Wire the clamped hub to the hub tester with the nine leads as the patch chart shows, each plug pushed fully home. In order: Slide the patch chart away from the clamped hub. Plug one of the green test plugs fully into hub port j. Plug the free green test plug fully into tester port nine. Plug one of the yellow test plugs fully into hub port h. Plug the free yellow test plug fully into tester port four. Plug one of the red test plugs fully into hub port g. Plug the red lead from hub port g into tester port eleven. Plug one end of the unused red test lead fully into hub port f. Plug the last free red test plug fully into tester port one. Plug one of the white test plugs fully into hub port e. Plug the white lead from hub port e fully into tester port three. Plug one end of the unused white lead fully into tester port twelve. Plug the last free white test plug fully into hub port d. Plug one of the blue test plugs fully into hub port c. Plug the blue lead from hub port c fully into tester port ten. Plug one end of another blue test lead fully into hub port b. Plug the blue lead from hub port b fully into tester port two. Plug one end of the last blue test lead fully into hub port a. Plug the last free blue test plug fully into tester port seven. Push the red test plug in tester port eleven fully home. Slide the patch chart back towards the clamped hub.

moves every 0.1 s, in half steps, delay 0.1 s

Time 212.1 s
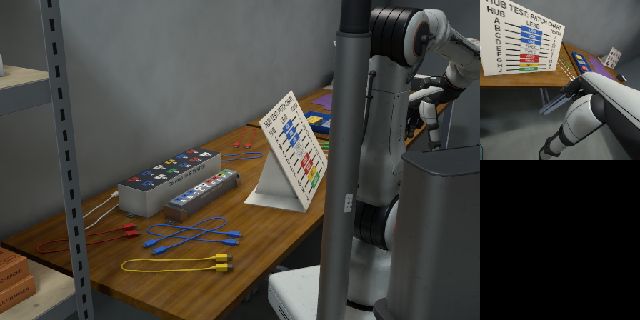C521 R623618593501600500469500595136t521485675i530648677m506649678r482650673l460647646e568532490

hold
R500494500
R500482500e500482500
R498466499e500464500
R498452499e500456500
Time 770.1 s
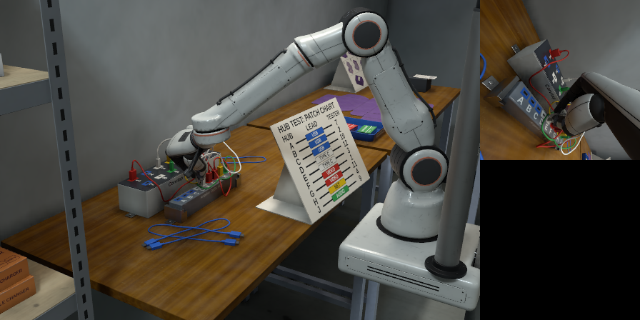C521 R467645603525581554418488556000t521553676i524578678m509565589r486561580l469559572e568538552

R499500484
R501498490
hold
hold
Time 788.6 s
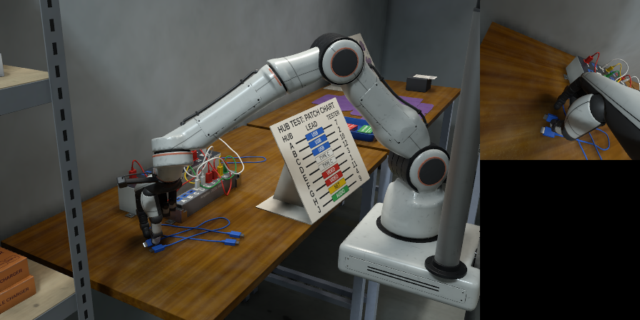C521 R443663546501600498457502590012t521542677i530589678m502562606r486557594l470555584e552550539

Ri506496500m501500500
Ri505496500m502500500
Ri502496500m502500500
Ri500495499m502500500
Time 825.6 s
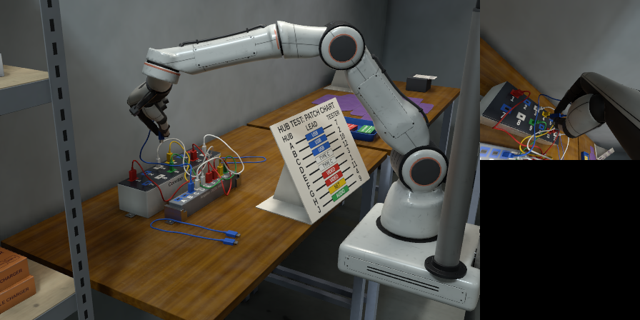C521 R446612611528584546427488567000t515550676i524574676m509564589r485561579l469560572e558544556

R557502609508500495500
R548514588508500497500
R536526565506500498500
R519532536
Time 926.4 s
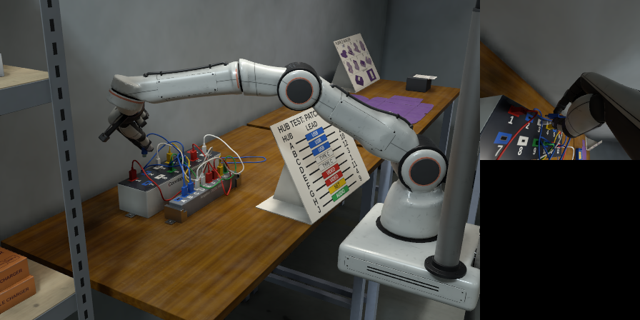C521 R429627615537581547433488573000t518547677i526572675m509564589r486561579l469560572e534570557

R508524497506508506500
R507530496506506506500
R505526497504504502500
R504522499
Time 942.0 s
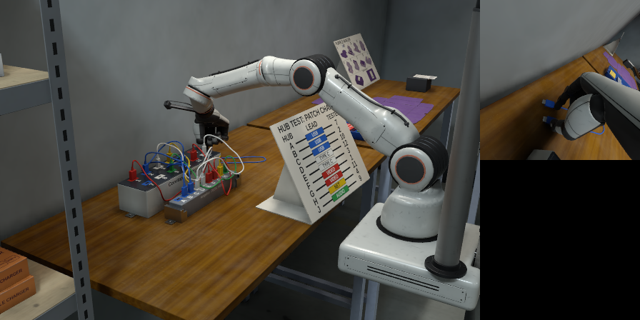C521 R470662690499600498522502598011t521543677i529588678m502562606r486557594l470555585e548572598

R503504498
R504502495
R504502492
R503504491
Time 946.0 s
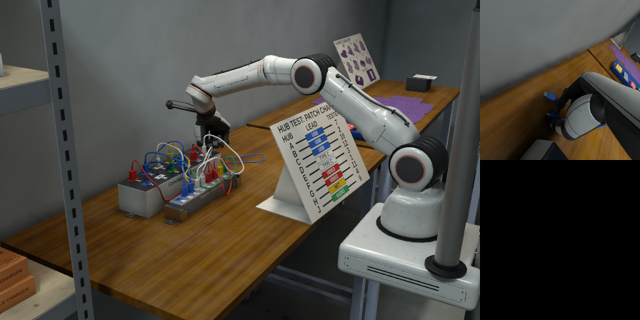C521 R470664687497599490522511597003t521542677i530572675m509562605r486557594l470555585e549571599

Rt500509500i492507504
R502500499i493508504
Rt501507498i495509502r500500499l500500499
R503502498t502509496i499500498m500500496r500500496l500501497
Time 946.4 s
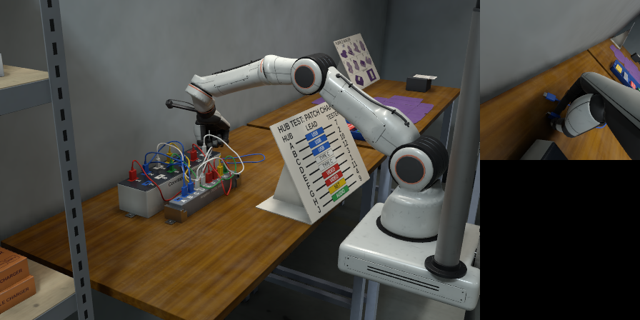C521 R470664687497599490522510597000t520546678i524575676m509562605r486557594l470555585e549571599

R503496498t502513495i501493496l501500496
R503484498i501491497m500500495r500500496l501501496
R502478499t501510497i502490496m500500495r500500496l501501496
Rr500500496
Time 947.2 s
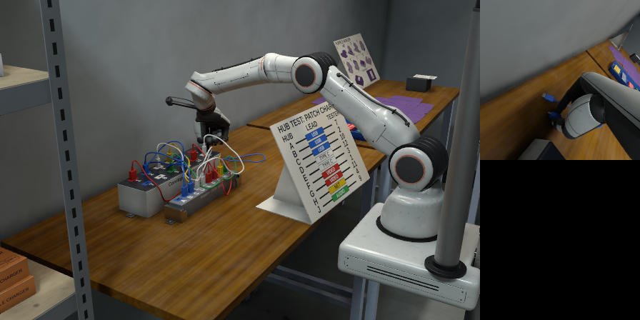C521 R470661686498599490522510597000t519548676i524574675m509562595r486558584l470558576e550570598

Rm500500496l500501497
R502490499503498501500t501513496i501490496m500501496r499502498
R506468501507492503500t501514497i502489496r500502498l500501498
R509442503513486506500m500501498
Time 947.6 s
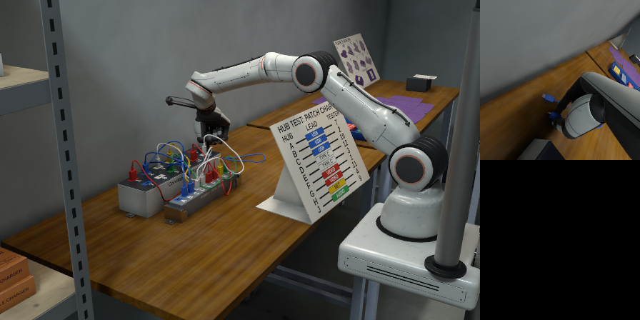C521 R470659687497600492519508598000t519548676i524574675m509563590r486559581l469559573e551567597

R512424504517482508500t501514496r500502499
R514414503519478511500t501515496i501487495
R515408505519478511500
R515402505518478510500
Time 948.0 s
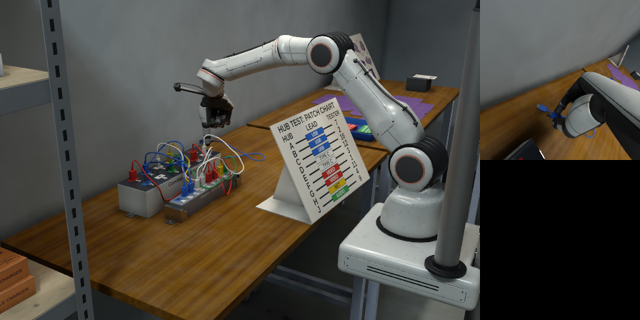C521 R473641688490599505504495600000t517548676i524574675m509564589r486561580l469560572e561552590

R512398504513478506500
R514392503511478505500
R514392503509478506500
R513390501509478506500
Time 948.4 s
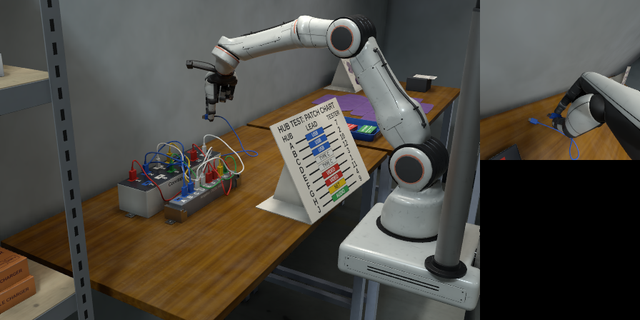C521 R475618690484598512487486598000t517548676i524574675m509564589r486561580l469560572e572542584

R514390503509478506500
R514390503509478506500
R510394501511480505500
R506394498513480506500
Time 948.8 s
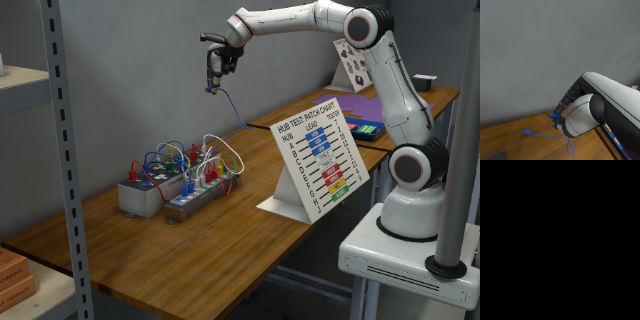C521 R477594690479596517472478593000t517548676i524574675m509564589r486561580l469560572e580537580

R502396496516482506500
R502400496517484508500i503486495
R499402496515484509500
R501400497517484508500
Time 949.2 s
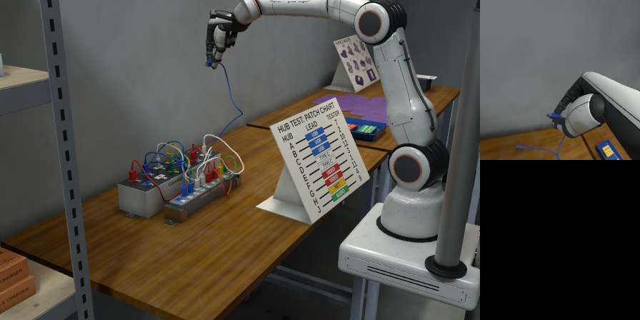C521 R476572690471592525462465586000t517548677i525573676m509564589r486561580l469560572e585534576

R499400496517484508500
R501404494515484509500
R506404491515486509500
R511408488515488509500
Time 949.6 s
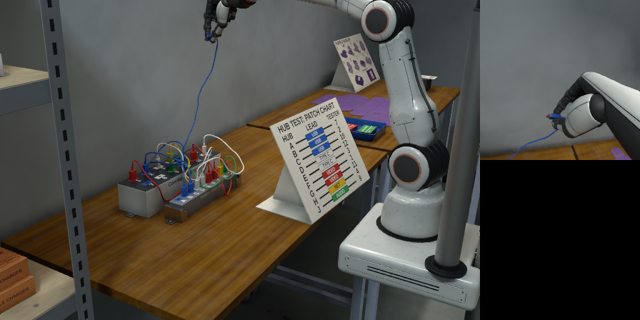C521 R476551690464587533455453576000t517548677i525573676m509564589r486561580l469560572e589533574

R515412483514488507500
R518416481515490505500
R519414478515490505500
R519416478513490506500
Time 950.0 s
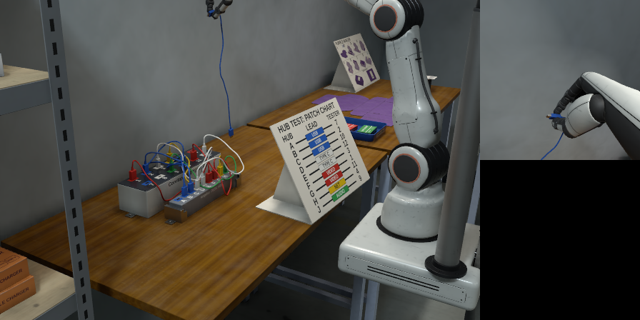C521 R479532686458582539451443566000t517548677i525573676m509564589r486561580l469560572e593531570

R520418480513492506500
R522422479513492506500
R521430477511494505500
R522438476508496504500
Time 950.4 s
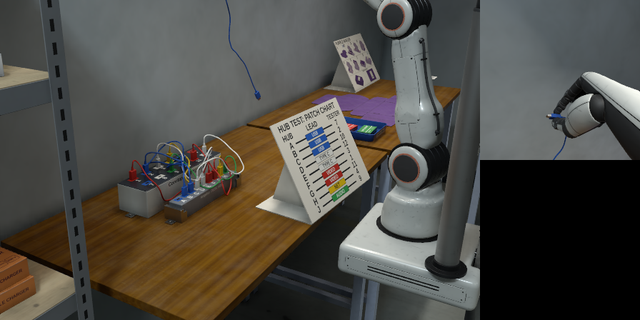C521 R483515682452576544450435557000t517548677i525573676m509564589r486561580l469560572e596530567

R522442476507496503500
R523440477507496503500
R520450480507496503500
R516462485
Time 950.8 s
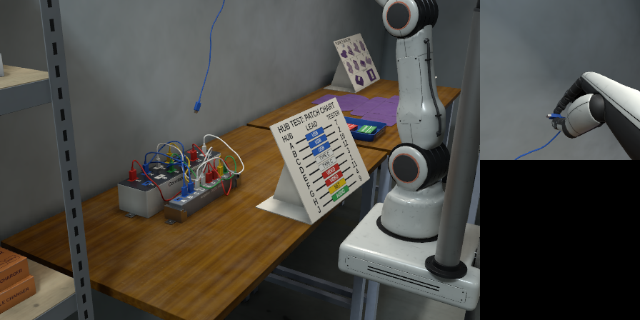C521 R487503677450573547449431552000t517548677i525573676m509564589r486561580l469560572e599529565

R509480492501498502500
R503496498
hold
hold
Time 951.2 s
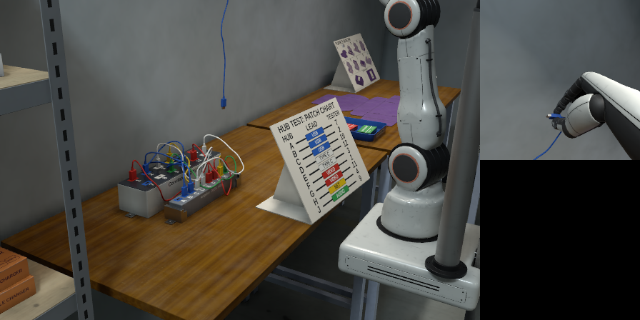C521 R488501676449572547449431551000t517548677i525573676m509564589r486561580l469560572e599529565

hold
R502498499
hold
hold
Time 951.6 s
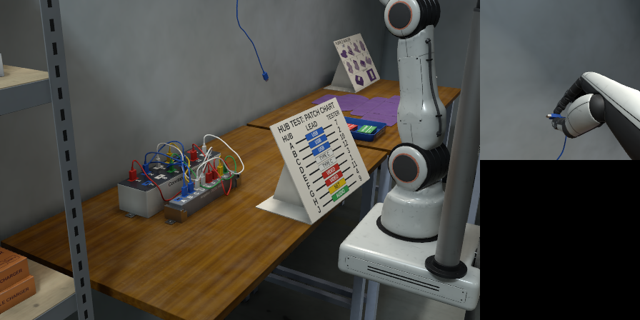C521 R488501676449572547449431551000t517548677i525573676m509564589r486561580l469560572e599529565

hold
hold
hold
hold
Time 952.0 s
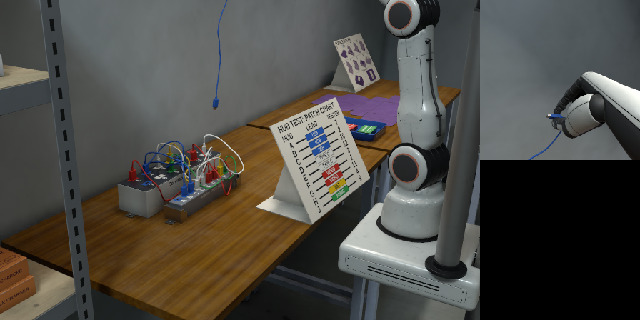C521 R488501676449572547449431551000t517548677i525573676m509564589r486561580l469560572e599529565

hold
hold
hold
hold
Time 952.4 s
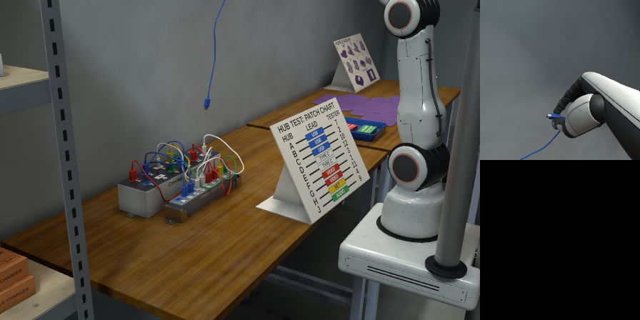C521 R488501676449572547449431551000t517548677i525573676m509564589r486561580l469560572e599529565

hold
hold
hold
hold
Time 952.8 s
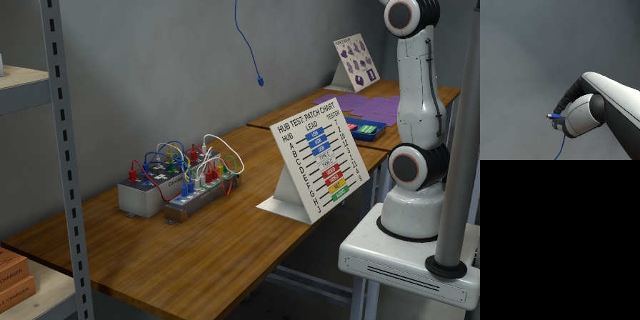C521 R488501676449572547449431551000t517548677i525573676m509564589r486561580l469560572e599529565

hold
hold
hold
hold
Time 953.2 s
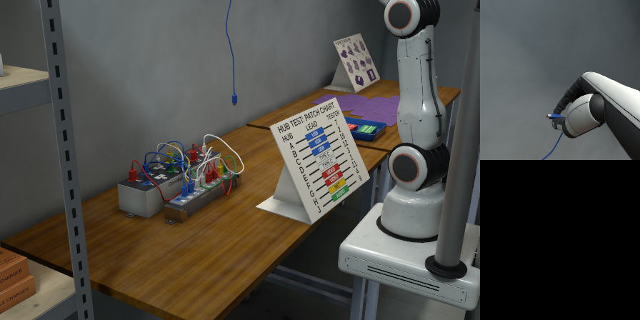C521 R488501676449572547449431551000t517548677i525573676m509564589r486561580l469560572e599529565

Rt503514496i501487494
hold
hold
hold
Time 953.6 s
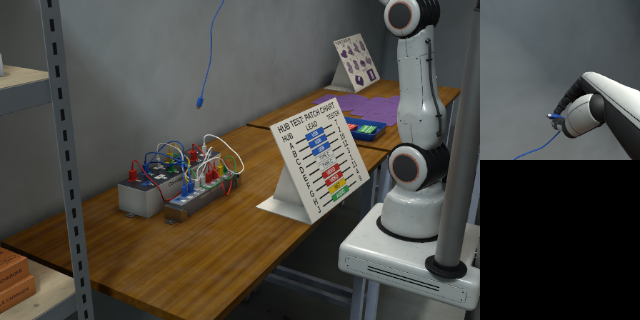C521 R488501676449572547449431551000t518547677i524572675m509564589r486561580l469560572e599529565

hold
hold
hold
hold
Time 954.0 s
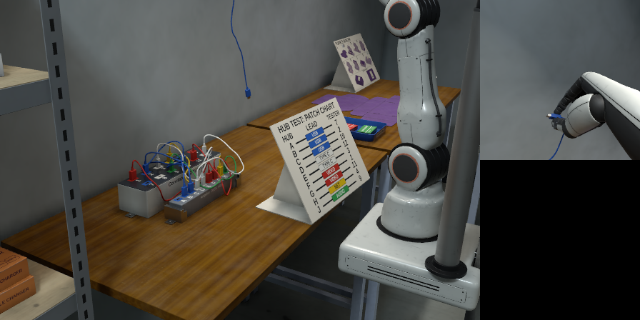C521 R488501676449572547449431551000t518547677i524572675m509564589r486561580l469560572e599529565

hold
hold
hold
hold
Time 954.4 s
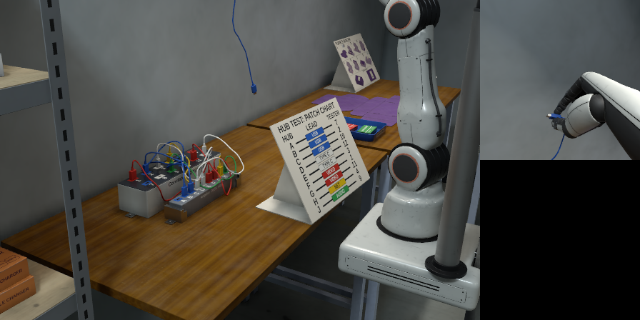C521 R488501676449572547449431551000t518547677i524572675m509564589r486561580l469560572e599529565

hold
hold
hold
hold
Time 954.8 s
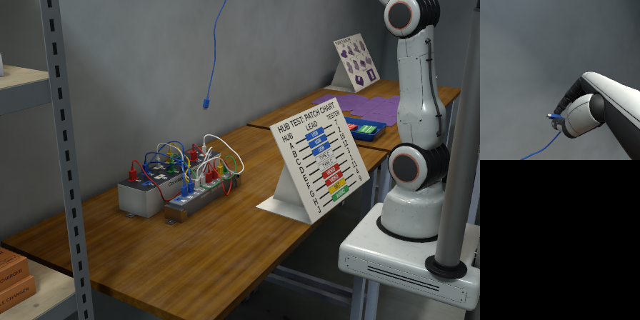C521 R488501676449572547449431551000t518547677i524572675m509564589r486561580l469560572e599529565

hold
hold
hold
hold
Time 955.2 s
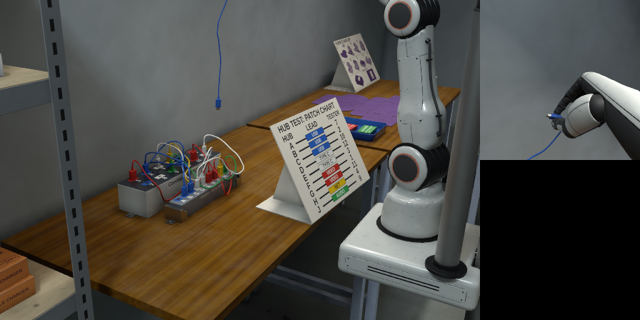C521 R488501676449572547449431551000t518547677i524572675m509564589r486561580l469560572e599529565

hold
hold
hold
hold
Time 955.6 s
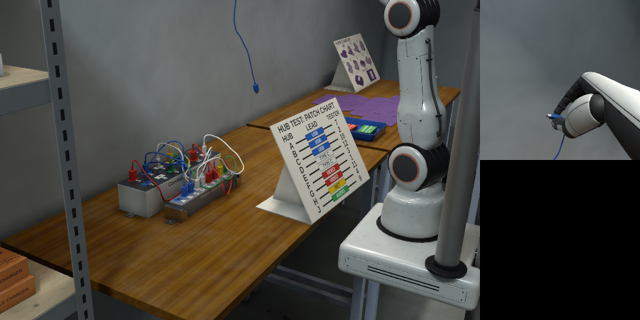C521 R488501676449572547449431551000t518547677i524572675m509564589r486561580l469560572e599529565

hold
hold
hold
hold
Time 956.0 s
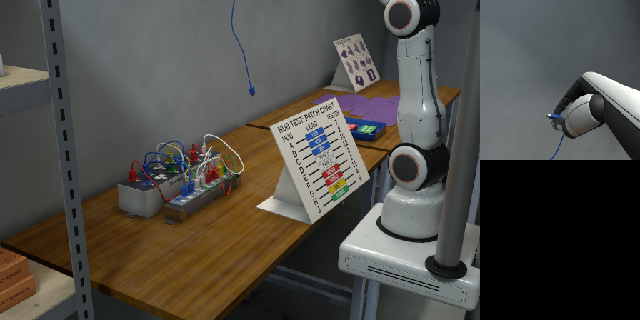C521 R488501676449572547449431551000t518547677i524572675m509564589r486561580l469560572e599529565

hold
hold
R499496491503498501500
R495494482
